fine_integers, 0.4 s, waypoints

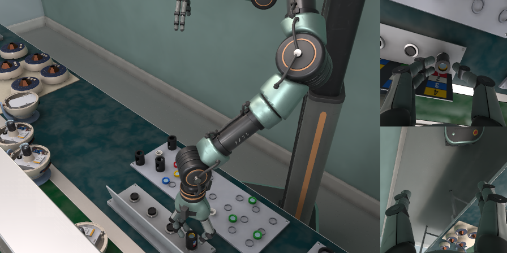R 433 -237 266, 0 0 -100, 0 100 0, 126, tips 0 -75 146, 12 74 147, -12 74 147. L 201 599 56, 0 0 -100, -94 34 0, 33, tips 0 26 145, 12 -25 146, -12 -25 147. Base. Camera 61 1229 893, 18 -77 -61, -97 -23 1
43265,-23663,26572,7,-31398,36,12610,0,-7488,14559,1151,7362,14675,-1152,7362,14674,20087,59885,5570,18110,-25663,0,3340,0,2590,14518,1151,-2456,14648,-1151,-2466,14671,0,0,0

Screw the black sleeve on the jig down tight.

43257,-23670,26565,6,-31407,21,12610,0,-7487,14560,1151,7360,14675,-1152,7360,14675,20155,59757,5553,27673,-14813,-4,3385,0,2625,14515,1151,-2467,14642,-1151,-2477,14665,-5,4,1
